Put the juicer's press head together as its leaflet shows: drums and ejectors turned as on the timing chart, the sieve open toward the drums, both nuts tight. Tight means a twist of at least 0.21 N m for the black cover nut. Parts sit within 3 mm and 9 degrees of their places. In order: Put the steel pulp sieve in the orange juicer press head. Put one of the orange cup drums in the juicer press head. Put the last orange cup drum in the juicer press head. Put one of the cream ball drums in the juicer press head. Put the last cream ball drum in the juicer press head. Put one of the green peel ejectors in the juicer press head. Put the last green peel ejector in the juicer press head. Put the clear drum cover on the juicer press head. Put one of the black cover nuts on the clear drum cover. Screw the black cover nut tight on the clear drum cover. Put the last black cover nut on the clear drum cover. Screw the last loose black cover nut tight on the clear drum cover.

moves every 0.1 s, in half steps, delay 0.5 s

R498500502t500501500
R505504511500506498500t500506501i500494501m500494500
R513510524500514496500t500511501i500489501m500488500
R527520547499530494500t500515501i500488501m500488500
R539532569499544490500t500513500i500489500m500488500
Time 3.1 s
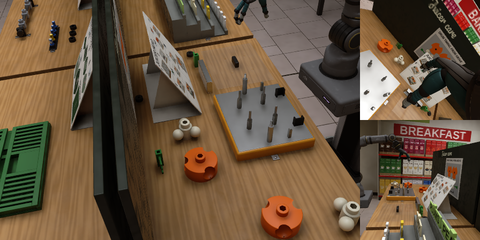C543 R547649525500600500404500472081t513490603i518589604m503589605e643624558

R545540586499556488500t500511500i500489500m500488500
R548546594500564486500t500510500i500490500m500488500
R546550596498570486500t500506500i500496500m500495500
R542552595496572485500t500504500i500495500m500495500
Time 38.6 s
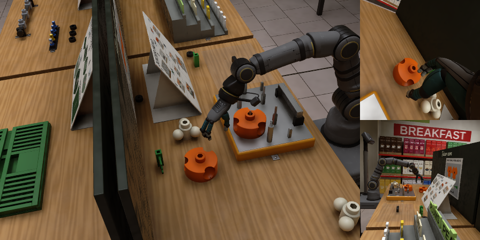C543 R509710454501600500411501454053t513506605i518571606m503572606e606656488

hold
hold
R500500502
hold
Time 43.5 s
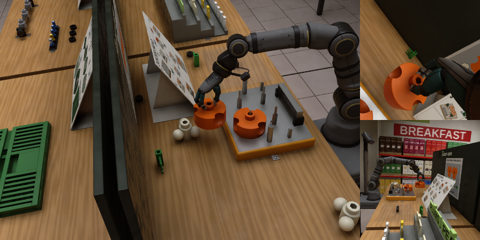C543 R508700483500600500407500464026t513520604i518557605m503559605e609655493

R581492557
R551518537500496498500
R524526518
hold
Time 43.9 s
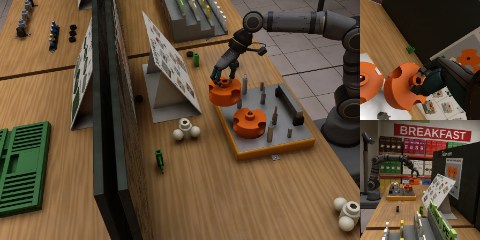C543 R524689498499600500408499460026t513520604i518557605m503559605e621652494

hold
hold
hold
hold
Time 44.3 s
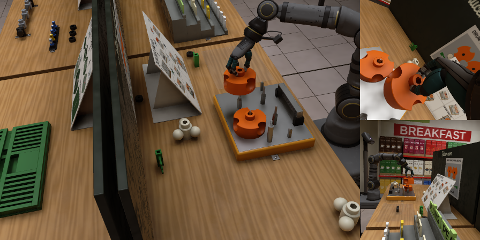C543 R536688507499600500410500457026t513520604i518557605m503559605e630651493

hold
hold
R498498498
hold
hold
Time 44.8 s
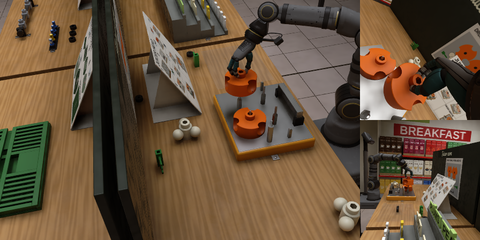C543 R537690508500600500410500457026t513520604i518557605m503559605e631651493

Rt501517495
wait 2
R498516500502498502500
R498532500504496504500
R498550500
R500558500
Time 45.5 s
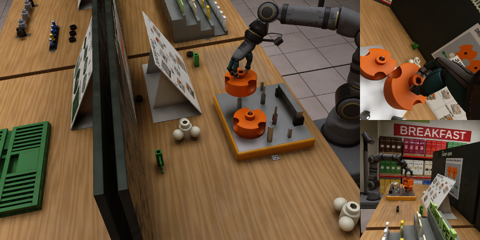C543 R536690507500600500410500457026t513520604i518557605m503559605e631651493

R500554500
R500542500
R500532500
R500528500
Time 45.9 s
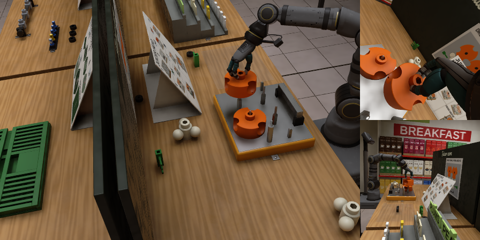C543 R536692507499600501410500456026t512520604i518557605m503559605e631651493

R500530500
R500534500
R500538500
R498540500
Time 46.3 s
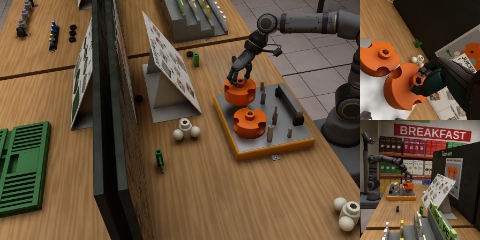C543 R536700507498600502411499455026t512520604i518557605m503559605e632651493

R498540500
R498538500
R500526500
hold
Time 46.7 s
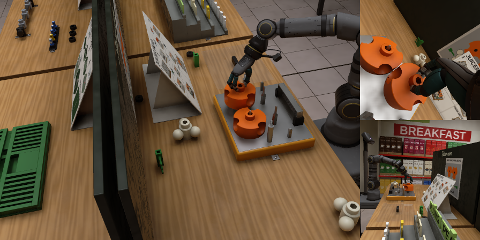C543 R536705507498600502411499455026t512520604i518557605m503559605e632651493

hold
hold
R500500500t501513497i499492498m501495498
Rt500504499i500497499m500498499
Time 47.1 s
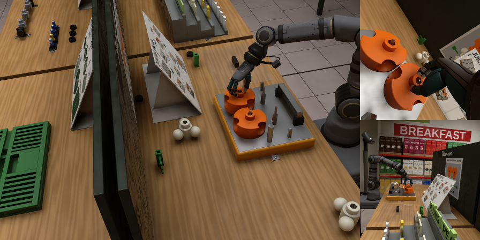C543 R536712507498600502411499455026t512520604i518557605m503559605e631651493

R500498500t500499500i500501500m500501500
R500494500t500499500i500501500m500501500
R498476500t500498500i500502500m500502500
R498454498t500498500i500502500m500502500
R498422490500498500500t500495500i500506500m500506500
R496402474500494500500t500490500i500511500m500511500
R495414438500488500500i500510500m500509500
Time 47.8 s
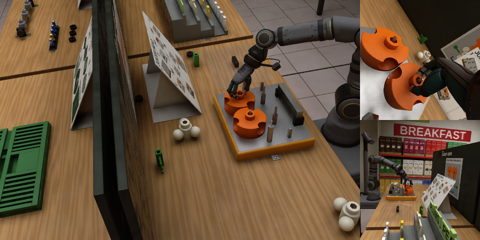C543 R536713507498600502411499455028t512518604i518559605m503560605e631651493

R492444400500482498500t501494500
R492478370500476498500
R491500354498474498500
R491512348498472500500
